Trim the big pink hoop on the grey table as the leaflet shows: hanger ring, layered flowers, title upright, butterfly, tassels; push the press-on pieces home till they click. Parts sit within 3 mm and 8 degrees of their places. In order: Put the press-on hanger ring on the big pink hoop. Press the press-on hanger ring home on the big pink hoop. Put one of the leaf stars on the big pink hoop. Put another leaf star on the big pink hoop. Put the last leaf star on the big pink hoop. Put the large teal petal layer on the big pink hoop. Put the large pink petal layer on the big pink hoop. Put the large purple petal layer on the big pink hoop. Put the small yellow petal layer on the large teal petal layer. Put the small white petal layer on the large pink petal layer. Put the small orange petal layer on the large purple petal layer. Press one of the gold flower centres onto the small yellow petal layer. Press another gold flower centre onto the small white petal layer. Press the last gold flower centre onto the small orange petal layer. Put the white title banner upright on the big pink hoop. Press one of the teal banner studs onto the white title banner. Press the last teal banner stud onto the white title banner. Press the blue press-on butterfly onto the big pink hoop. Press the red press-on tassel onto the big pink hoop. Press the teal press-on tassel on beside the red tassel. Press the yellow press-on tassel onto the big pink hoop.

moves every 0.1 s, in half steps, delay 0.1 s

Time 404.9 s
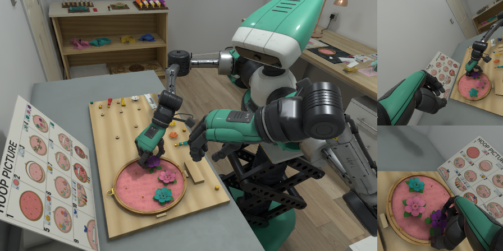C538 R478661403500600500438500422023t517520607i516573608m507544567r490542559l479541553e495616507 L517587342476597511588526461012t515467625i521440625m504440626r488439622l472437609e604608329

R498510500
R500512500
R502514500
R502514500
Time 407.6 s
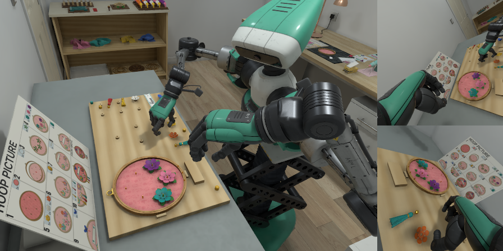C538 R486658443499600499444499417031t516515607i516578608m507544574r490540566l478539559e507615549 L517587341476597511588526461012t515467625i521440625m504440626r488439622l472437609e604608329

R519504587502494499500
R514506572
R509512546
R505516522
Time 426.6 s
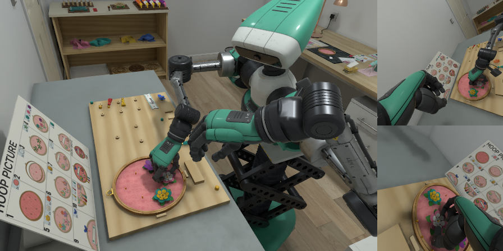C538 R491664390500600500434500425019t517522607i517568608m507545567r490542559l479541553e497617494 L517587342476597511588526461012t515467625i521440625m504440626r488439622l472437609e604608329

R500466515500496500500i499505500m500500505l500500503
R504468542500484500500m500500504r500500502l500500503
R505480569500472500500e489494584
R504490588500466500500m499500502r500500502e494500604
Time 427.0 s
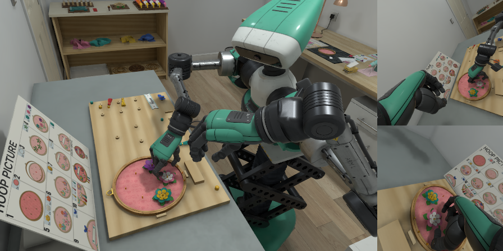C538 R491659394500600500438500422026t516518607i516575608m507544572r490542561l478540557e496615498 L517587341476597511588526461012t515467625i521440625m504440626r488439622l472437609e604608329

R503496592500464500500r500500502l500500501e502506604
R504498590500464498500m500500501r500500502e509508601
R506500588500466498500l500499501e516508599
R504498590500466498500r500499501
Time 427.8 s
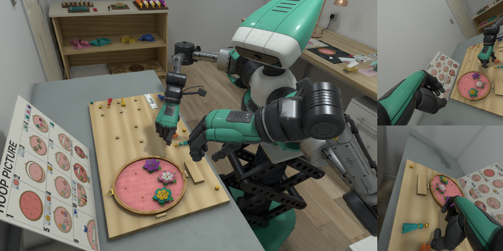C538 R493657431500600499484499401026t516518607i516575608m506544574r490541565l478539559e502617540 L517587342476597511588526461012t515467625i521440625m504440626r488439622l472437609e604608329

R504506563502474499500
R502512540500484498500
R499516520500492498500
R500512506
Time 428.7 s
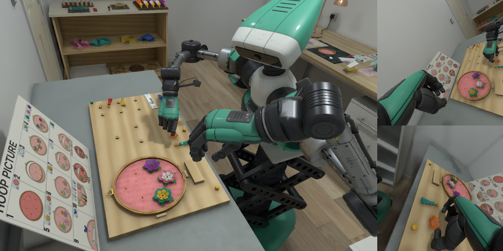C538 R494661446500600500503500400026t516518607i516575608m506544574r490540566l479539560e509620551 L517587342476597511588526461012t515467625i521440625m504440626r488439622l472437609e604608329

R500528498500502500500
R500530500
R500526500
R500518500
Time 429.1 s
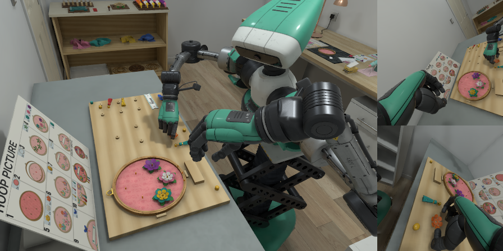C538 R494665445500600500502500400026t516518607i516575608m506544574r490540566l479539560e509621551 L517587342476597511588526461012t515467625i521440625m504440626r488439622l472437609e604608329

R502512500
hold
hold
hold
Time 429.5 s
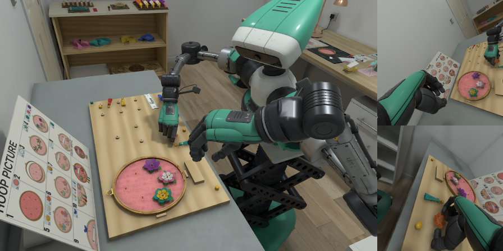C538 R494668446500600500502500400026t516518607i516575608m506544574r490540566l479539560e509622551 L517587342477597511588526461012t515467625i521440625m504440626r488439622l472437609e604608329

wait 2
Rt501505500i501495500
hold
Ri501495500
R500500500i500495500
Rt500501500i500495500
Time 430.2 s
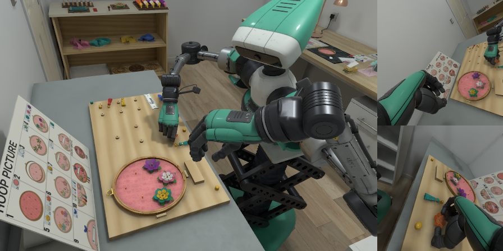C538 R494668446500600500502500400019t517522607i517570608m506544574r490540566l479539560e509622551 L517587342476597511588526461012t515467625i521440625m504440626r488439622l472437609e604608329

Rt500502500i500495500
Rt501503500i501495500
Rt500501499i500499499
Rt500503499i501497498m500500498r500500498l500501498
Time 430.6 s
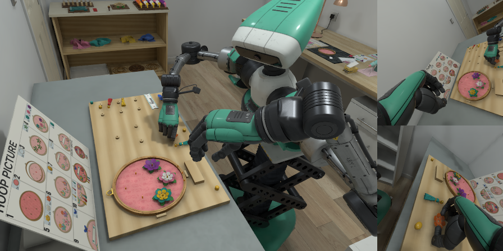C538 R494668445500600500502500400016t517524607i517566608m506544574r490540566l479539560e509622551 L517587342476597511588526461012t515467625i521440625m504440626r488439622l472437609e604608329

Rm500500497r500500497l501500497
Rt500505498i501495498m500500497r500500497l501500497
Ri501493498m500500497r500500497l501500497
hold
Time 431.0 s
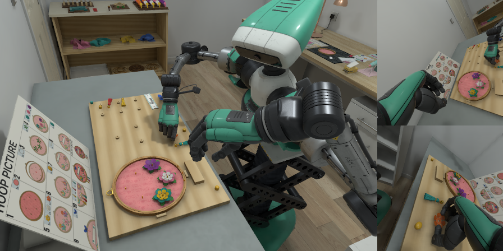C538 R494668446500600500502500400015t517525607i518567608m506544572r490540563l479539557e509622551 L517587342476597511588526461012t515467625i521440625m504440626r488439622l472437609e604608329

Rt500503499i501494498m500500497r500500497l500500498
Ri501493498m500500497l500500498
R500490500t500505498i501492497m500500497r500501497l500500498
R500472500m500500497l500501498
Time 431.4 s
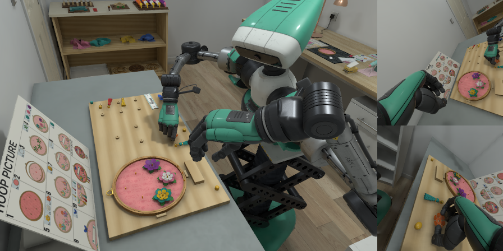C538 R494668446500600500502500400015t517525607i518566608m507544568r490540560l479539555e509622551 L517587342476597511588526461012t515467625i521440625m504440626r488439622l472437609e604608329

R495454486500508500500t500504498i501493497m500500497r500501498l500501498
R487448464500518500500m500500497r500501498
R480458443500528500500m500501498l500501499
R476478432500534500500r499501499l500501499e466480442
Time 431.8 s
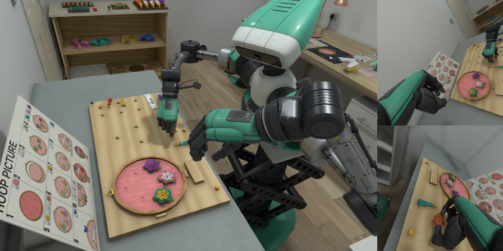C538 R492660442500600500496500400015t517525607i517566608m507544564r490541557l479540552e507619548 L517587342476597511588526461012t515467625i521440625m504440626r488439622l472437609e604608329

R473492429500536500500
R473498429500536500500t499505497i501492497r500501499l500501499
R475500429500536502500r500502499
R475500428500536502500m500500499
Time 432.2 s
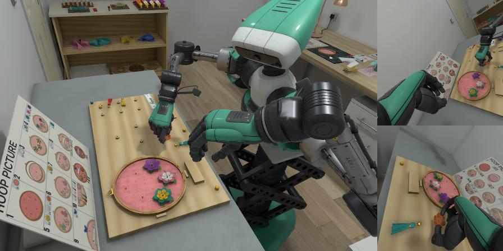C538 R487657427501600500471501404015t517525607i517566608m507545563r490542556l478541551e500616534 L517587341477597511588526461012t515467625i521440625m504440626r488439622l472437609e604608329

R473498427500536502500
R473500429500536502500
R475502436498534501500e492488428
R479506445498528501500
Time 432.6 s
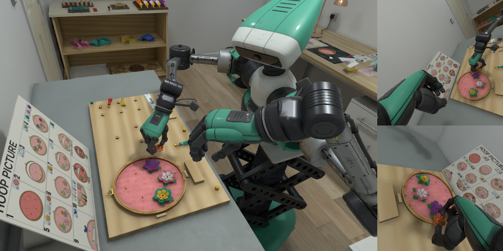C538 R481657412500600501447501415015t517525607i517566609m507545562r490543556l478542551e496615518 L517587341477597511588526461012t515467625i521440625m504440626r488439622l472437609e604608329

R485512461500520502500
R493520480
R496520493500504500500
hold
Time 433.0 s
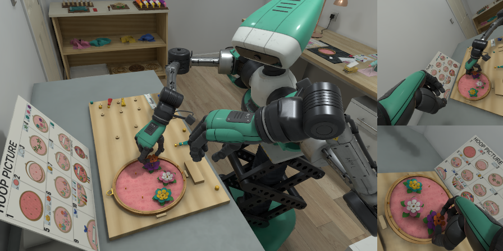C538 R478659403500600500435500424015t517525607i517566609m507545562r490543556l478542551e495614508 L517587341477597511588526461012t515467625i521440625m504440626r488439622l472437609e604608329

hold
R501500502500500502500
hold
hold
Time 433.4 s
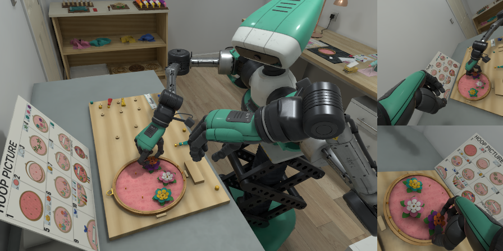C538 R477661403500600500434500425015t517525607i517566609m507545562r490543556l478542551e495615507 L517587342476597511588526461012t515467625i521440625m504440626r488439622l472437609e604608329

hold
R499504498500498500500
R499510496500496500500
R501518496
R500518498
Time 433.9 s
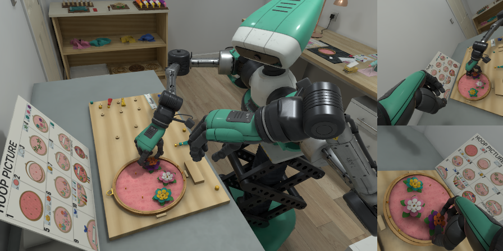C538 R477662403500600500435500424015t517525607i517566609m507545562r490543556l478542551e495616507 L517587342476597511588526461012t515467625i521440625m504440626r488439622l472437609e604608329

R500512500
hold
hold
hold
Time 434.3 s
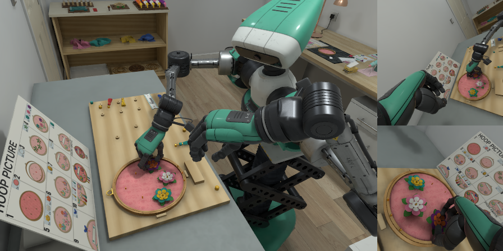C538 R477665403500600500435500424015t517525607i517566609m507545562r490543556l478542551e495617507 L517587342476597511588526461012t515467625i521440625m504440626r488439622l472437609e604608329

hold
R500500500t500502499i501496498
Rt499500500i500499500
Rt500499500i500501500
R500498500t500498500i500502500
Rt500497500i500503500
R500492500t499494500i499507500m500499503r500498502l500499502
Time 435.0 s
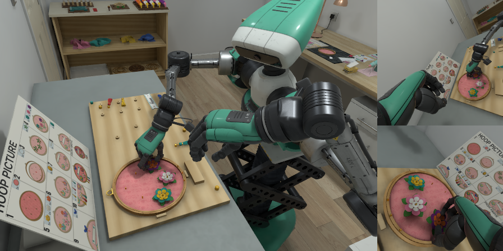C538 R477665402500600500435500424017t517524607i517567609m507545562r490543556l478542551e496617507 L517587342476597511588526461012t515467625i521440625m504440626r488439622l472437609e604608329

R502476499500502498500t499492500i499509499m500499506r500499504l500499503
R507462496500508498500t499495500r500498507l501498506
R515468489502520499500m500500506r500500505l501499504
R523484483503532497500m500500506r500500502l500500503e502480461
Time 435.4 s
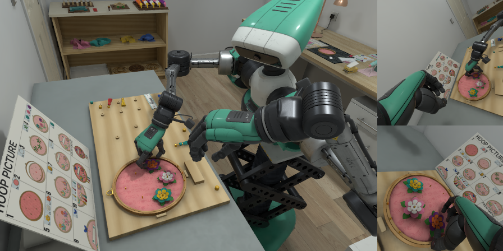C538 R478660402501600500433501425028t516517607i516576608m507544567r490542560l478540554e495615506 L517587342477597511588526461012t515467625i521440625m504440626r488439622l472437609e604608329

R526494480503538495500m500500505r500500502l500500502e504482453
R526498480504538493500
R528500480504538493500r500500502
R525500482505536495500m500500501r500500502l501500501
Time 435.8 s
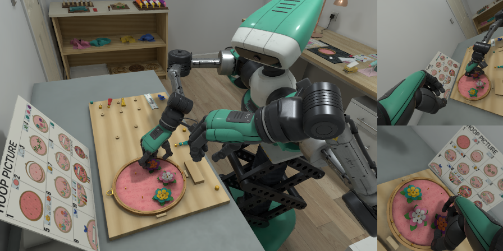C538 R483658398505600502417505445029t516517607i516577608m507544573r490541563l478540558e496612497 L517587341477597511588526461012t515467625i521440625m504440626r488439622l472437609e603609329

R525500484505534497500
R520504485503528497500r500499501
R513514491501518496500r500499501l500499501
R507522496500510498500
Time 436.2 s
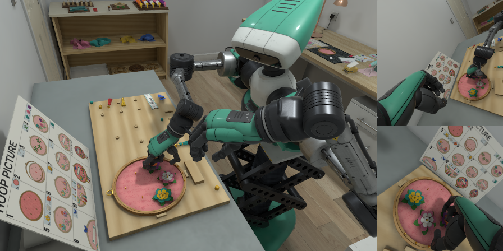C538 R488659395509600503406509467029t516517607i516577608m507544574r490541565l479540559e499612487 L517587341476597511588526461012t515467625i521440625m504440626r488439622l472437609e603608329

R502516499
hold
hold
hold
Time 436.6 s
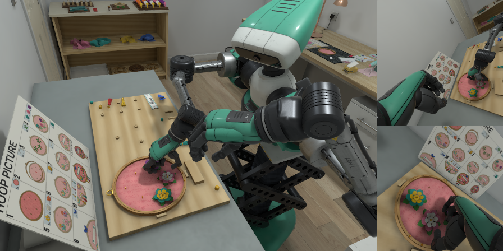C538 R489662394510600502405510472029t516517607i516577608m507544574r490540566l478539560e499613486 L517587342476597511588526461012t515467625i521440625m504440626r488439622l472437609e603609329

hold
R500506500500498500500
R500514500500496500500
R500518500500496500500
R500516500
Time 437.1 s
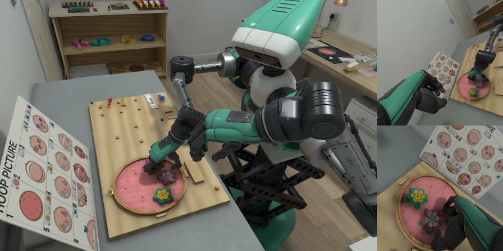C538 R489664394510600503405510470029t516517607i516577608m507544574r490540566l478539560e499614486 L517587341476597511588526461012t515467625i521440625m504440626r488439622l472437609e603608329

R500512500
R502506500
R502502499500494500500e500494502
R501500496500488500500
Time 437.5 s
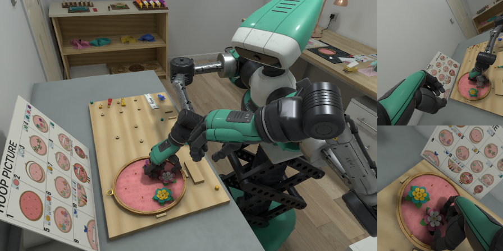C538 R489666394510600503406510469029t516517607i516577608m507544574r490540566l478539560e499615486 L517587341476597511588526461012t515467625i521440625m504440626r488439622l472437609e603609329

R501498496500484500500
R500500498500484500500
R500500498500486500500
R501500496500488500500
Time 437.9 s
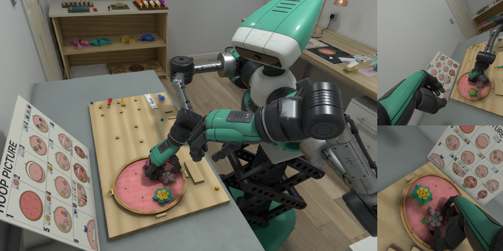C538 R489666393509599504410510458029t516517607i516577608m507544574r490540566l478539560e499615487 L517587342476597511588526461012t515467625i521440625m504440626r488439622l472437609e604608329

hold
hold
hold
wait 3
R502498499
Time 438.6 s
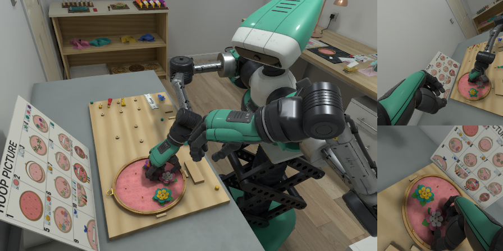C538 R489666393509599505411510455029t516517607i516577608m507544574r490540566l478539560e499615487 L517587342476597511588526461012t515467625i521440625m504440626r488439622l472437609e604608329

hold
hold
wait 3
R500498502t500498501i499502501
R499494504
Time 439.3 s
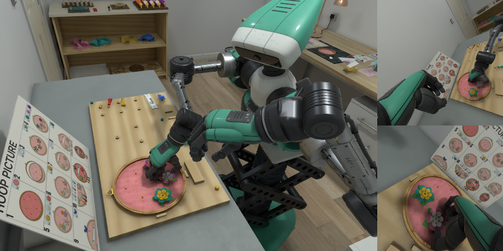C538 R490666392509599505411510455029t516517607i516577608m507544574r490540566l478539560e499615487 L517587342476597511588526461012t515467625i521440625m504440626r488439622l472437609e604608329

R501478502
R513462499500498500500
R544460491500492502500
R577470481497484505500e506480483
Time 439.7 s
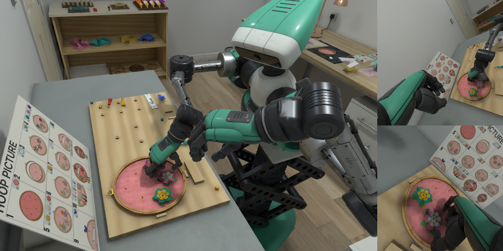C538 R490662393509600504412510454032t516515608i516579609m507544574r490540566l478539560e499613487 L517587342477597511588526461012t515467625i521440625m504440626r488439622l472437609e604608329

R597482476497482505500e508484475
R605492476497480505500e512492468
R607500476497480505500e513498466
R604498475497480505500e519496459
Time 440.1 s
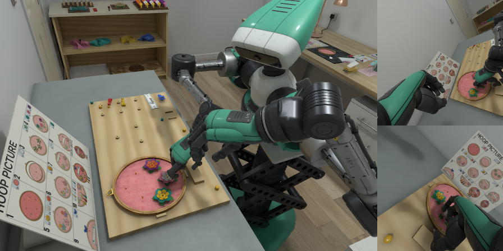C538 R509658388504600503418505444032t516515608i516579609m507544574r490540566l478539560e500610482 L517587341477597511588526461012t515467625i521440625m504440626r488439622l472437609e604608329

R592502478497482505500e518500461
R579504481497486503500e517500467
R551512488498490501500
R524516496
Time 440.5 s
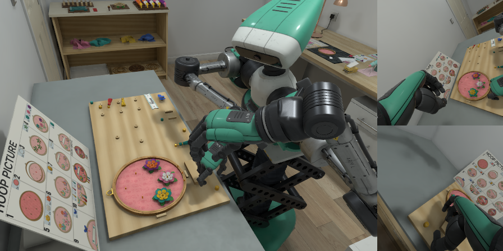C538 R529658383500600501426501433032t516515608i516579609m507544574r490540566l478539560e504610474 L517587341477597511588526461012t515467625i521440625m504440626r488439622l472437609e604608329

R508512500
hold
R500500500
hold
hold
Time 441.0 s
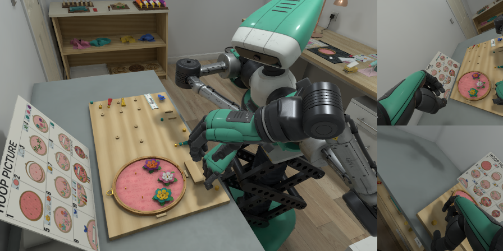C538 R532660382500600500427500432032t516515608i516579609m507544574r490540566l478539560e505611473 L517587342476597511588526461012t515467625i521440625m504440626r488439622l472437609e604608329

hold
R500502500t501505498i501494499
R500506500t501511498i501489499
R500508500t501511499i501489499
R500508502t501503500i501495500
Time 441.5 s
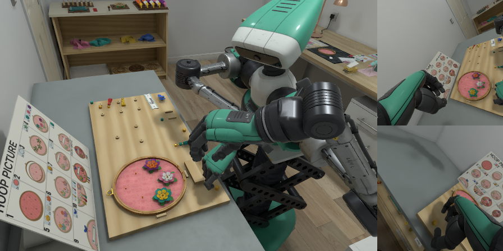C538 R532661382500600500427500432021t517522606i517571608m507544574r490540566l478539560e505611473 L517587342476597511588526461012t515467625i521440625m504440626r488439622l472437609e604608329

R500508502t500499500i500497500
R500510500t500498500
R502514500t500501500
R502518500t500504500i500499500
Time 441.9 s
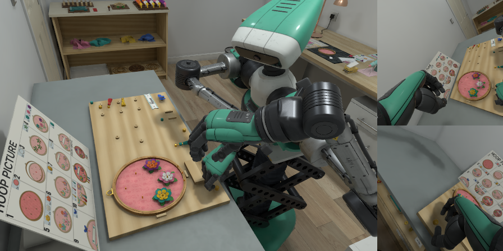C538 R532664382500600500427500432017t517523607i517567608m507544574r490540566l478539560e505612473 L517587342476597511588526461012t515467625i521440625m504440626r488439622l472437609e604608329

R500516500t500501499i500498499
R500512500t500503498i501495498m500500497r500500498l500501498e500516500
Rt500500499i500499500m499500500r500499500l501500500e500514500
Rt500502500i500499500m500500499r500500499l501500500
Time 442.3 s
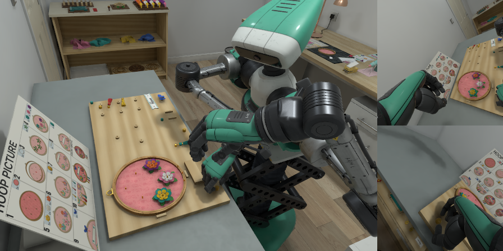C538 R532667383500600500427500432012t517526605i518564607m507544573r490540565l478539559e505615473 L517587341477597511588526461012t515467625i521440625m504440626r488439622l472437609e604608329

Rt500501501i499503501m500500502r500500501
Rm500500501
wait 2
Rt501505500i501495500
hold
